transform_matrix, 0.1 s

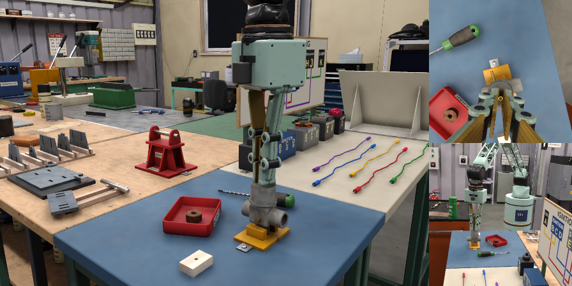R 815 -492 135, 0 0 -100, -40 -92 0, 7. Camera 273 -836 359, 73 63 -25, 65 -76 -1
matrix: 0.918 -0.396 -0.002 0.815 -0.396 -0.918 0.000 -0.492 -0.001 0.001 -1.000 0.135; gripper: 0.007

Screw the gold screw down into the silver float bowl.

matrix: 0.920 -0.392 -0.002 0.815 -0.392 -0.920 0.000 -0.492 -0.001 0.001 -1.000 0.135; gripper: 0.020
